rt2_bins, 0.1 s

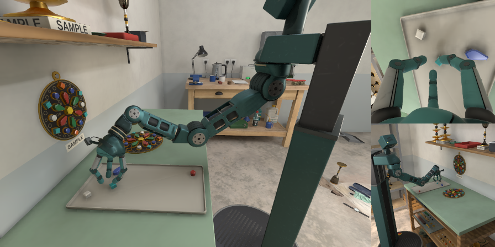R 381 562 55, -4 30 -95, 8 -95 -30, 33, tips 0 -25 152, 22 13 153, -22 12 153. Base. Camera -153 714 478, 63 -66 -40, -72 -69 0

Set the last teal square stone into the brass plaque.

0 128 128 128 114 127 124 198 128 128 128 128 128 128 128 128 128 128 128 128
